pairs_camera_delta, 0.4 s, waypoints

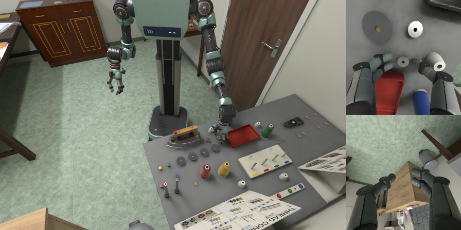R -372 -155 1128, -15 88 45, 88 33 -35, 32, tips 0 -25 145, 12 24 147, -12 24 147. L 286 137 1092, 0 65 76, -49 -66 57, 45, tips 0 31 145, 12 -31 146, -12 -30 147. Base. Camera 942, 0 -65 -76

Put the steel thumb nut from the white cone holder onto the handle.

R: position x=+0 y=+0 z=+0 grip=+1 thumb thumb_x=+0 thumb_y=+0 thumb_z=+0 index index_x=+0 index_y=+0 index_z=+0 middle middle_x=+0 middle_y=+0 middle_z=+0 | L: position x=+0 y=+2 z=+3 grip=-2 thumb thumb_x=+0 thumb_y=-4 thumb_z=+0 index index_x=+0 index_y=+4 index_z=+0 middle middle_x=+0 middle_y=+4 middle_z=+0 | base forward=+0 left=+0 turn_left=+0.0
